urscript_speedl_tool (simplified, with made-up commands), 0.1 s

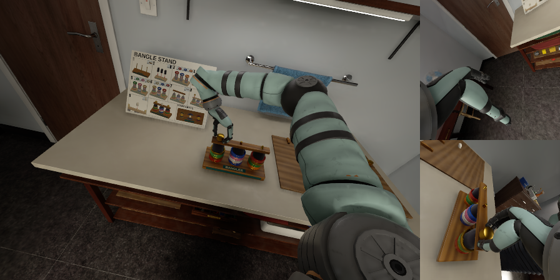R 95 385 459, 0 100 0, 78 0 -63, 31, tips 13 17 105, 18 61 105, 3 61 105. L -454 216 -146, 0 100 0, 59 0 -81, 81, tips 13 10 103, 18 -89 104, 3 -90 105. Base. Head -37 31. Camera 521, 9 66 74, 99 -14 0

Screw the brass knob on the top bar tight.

right: speedl(in_tool([0.000, 0.000, 0.000, 0.00, -0.01, -2.08]), a=5)
right: rq_move(160)
right: set_thumb([0.000, 0.000, 0.000])
right: set_index([0.000, 0.000, 0.000])
right: set_middle([0.000, 0.000, 0.000])
left: speedl(in_tool([0.000, 0.000, 0.000, 0.00, 0.00, 0.00]), a=5)
left: rq_move(0)
left: set_thumb([0.000, 0.000, 0.000])
left: set_index([0.000, 0.000, 0.000])
left: set_middle([0.000, 0.000, 0.000])
set_base([0.000, 0.000, 0.00])
set_head([0.00, 0.00])
